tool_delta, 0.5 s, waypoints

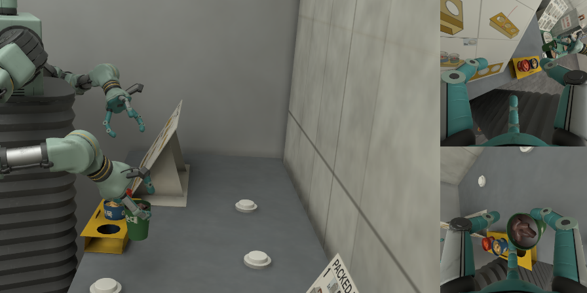R -161 515 1195, 53 68 51, -49 73 -47, 63, tips 0 -35 145, 37 19 146, -37 19 146. L -276 454 1681, 46 57 -68, 21 -81 -55, 98, tips 0 57 147, 49 -28 147, -49 -28 147. Base. Camera 683, 2 29 96, 100 -6 0

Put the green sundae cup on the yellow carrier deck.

R370513506500474476485t500500500i491497498m509497498 L500500499500500500501t500500500i500500500m500500500 B500500500
